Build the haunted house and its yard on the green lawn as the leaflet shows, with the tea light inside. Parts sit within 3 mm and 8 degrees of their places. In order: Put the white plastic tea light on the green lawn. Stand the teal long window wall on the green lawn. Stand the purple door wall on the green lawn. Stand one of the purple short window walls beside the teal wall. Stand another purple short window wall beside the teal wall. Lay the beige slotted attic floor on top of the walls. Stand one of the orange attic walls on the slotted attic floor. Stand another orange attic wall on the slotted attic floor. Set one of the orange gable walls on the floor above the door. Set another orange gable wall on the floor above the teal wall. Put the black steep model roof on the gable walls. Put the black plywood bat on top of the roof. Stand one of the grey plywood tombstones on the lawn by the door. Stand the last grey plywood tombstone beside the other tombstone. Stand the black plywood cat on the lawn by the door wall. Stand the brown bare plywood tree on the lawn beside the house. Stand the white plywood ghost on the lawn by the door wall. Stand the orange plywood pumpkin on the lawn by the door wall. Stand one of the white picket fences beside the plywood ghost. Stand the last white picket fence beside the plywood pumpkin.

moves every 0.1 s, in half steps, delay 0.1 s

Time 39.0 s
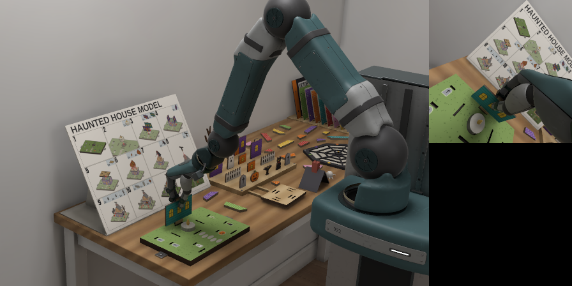C521 R483688632496600507419493558000t515540625i521555625m504555625e540558591

R500510500
R500510500
R500510500
R500508500
R500508500
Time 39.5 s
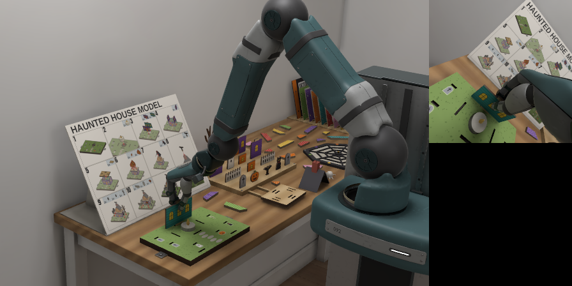C521 R483690632496600507419493558000t515540625i521555625m504555625e539559592

R500510500
hold
R500504500500500500500
R500500500
hold
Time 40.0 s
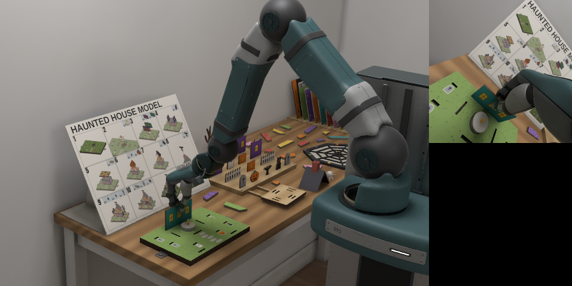C521 R483691632496600508419492558000t515540625i521555625m504555625e538560593

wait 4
Rt500507498i500496499m500498500
Rt500502500i500499500m500499500
Rt500498500i500501500m500501500
Rt500496500i500504500m500504500
Rt500492499i500507499m500507499
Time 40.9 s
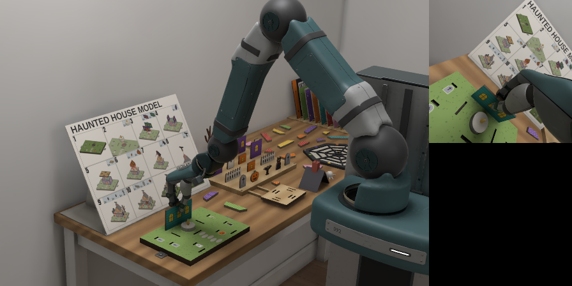C521 R483691632496600508419492558001t515539625i521556626m503555626e538560593

Ri500507500m500506500
Rt500496500i500502500m500503500
Rt500499500
R500494500
R500474500m501500500
